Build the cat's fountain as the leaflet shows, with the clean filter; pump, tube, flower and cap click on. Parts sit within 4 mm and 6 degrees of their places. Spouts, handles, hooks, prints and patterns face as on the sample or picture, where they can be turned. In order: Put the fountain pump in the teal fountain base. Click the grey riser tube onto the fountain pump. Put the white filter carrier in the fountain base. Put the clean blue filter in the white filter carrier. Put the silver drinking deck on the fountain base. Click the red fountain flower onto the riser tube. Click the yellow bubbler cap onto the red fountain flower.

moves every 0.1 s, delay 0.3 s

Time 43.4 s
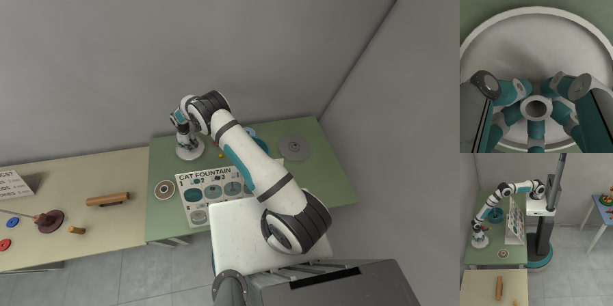C560 R440730396500600500403500523024t500479646i520493647m512517647r488516647l481494647e488596338 E490560

R538466493t500514493i480507488m490483489r511485489l520504488
R543472492i480507489r511485490
R546477492
R547480491m490484490r510485490l520504489
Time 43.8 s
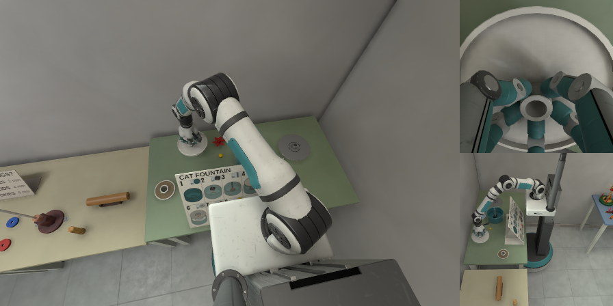C560 R449714394499600501403499523024t500479647i520493647m512516647r488516646l481494647e494579336 E490560

R548481491
R548482491
R548483491
R548483490
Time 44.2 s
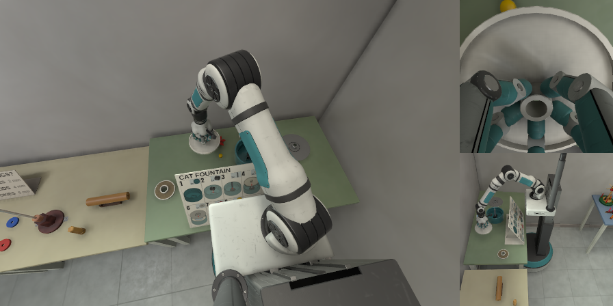C560 R468704391499600501403499523024t500479646i520493647m512516647r489515646l481494647e504564333 E490560

R548482491
R548482491
R548483491
R549484491
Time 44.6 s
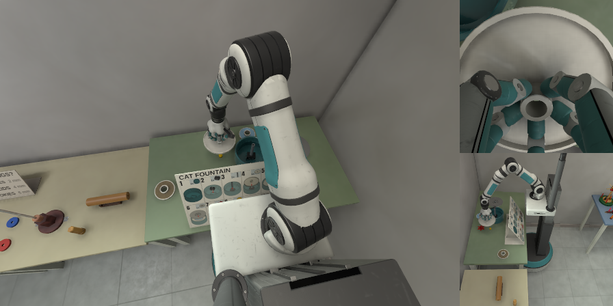C560 R489696388499600501403499523024t500479646i520493647m512516647r489515646l481494647e516554329 E490560

R548486491
R547489491
R542496492
R535506493
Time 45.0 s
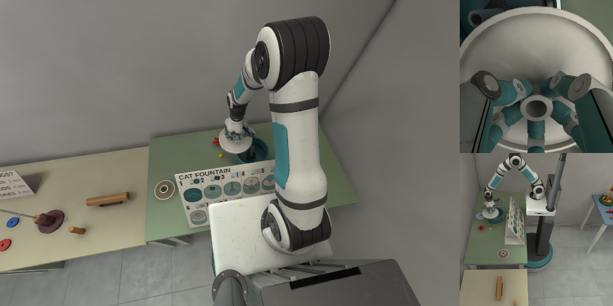C560 R510689384499600501403499523024t500479646i520493647m512516647r489515646l481494647e527546324 E490560

R523513496
R511515498
R503511499i480507488m490483490l520503489
R501505498
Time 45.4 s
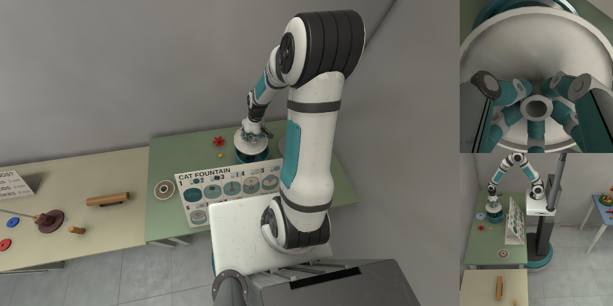C560 R528688381499600501403499523024t500479646i520493647m512516647r489515646l481494647e536543322 E490560

hold
hold
hold
R500503499
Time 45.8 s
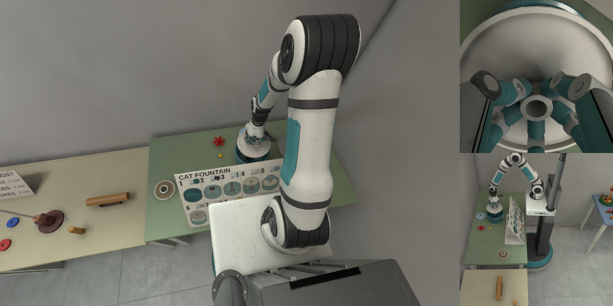C560 R531693381500600500403500523024t500479646i520493647m512516647r489515646l481494647e537545325 E490560

R500509499
R500517499
R500523500
R501530499
